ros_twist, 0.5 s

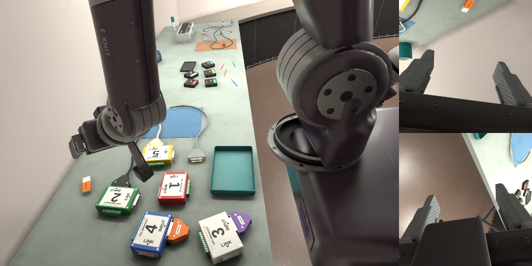R 332 50 184, 27 56 -78, 27 74 62, 86. L 141 581 237, 44 64 -63, -69 69 23, 88. Camera -245 310 555, 79 12 -61, 8 -99 -10

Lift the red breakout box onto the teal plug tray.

right_twist: {linear: {x: -0.072, y: 0.098, z: -0.036}, angular: {x: 0.25, y: 0.79, z: -0.72}}
right_gripper: {position: 0.086}
left_twist: {linear: {x: 0.060, y: -0.067, z: -0.141}, angular: {x: -0.44, y: 0.72, z: -0.38}}
left_gripper: {position: 0.088}
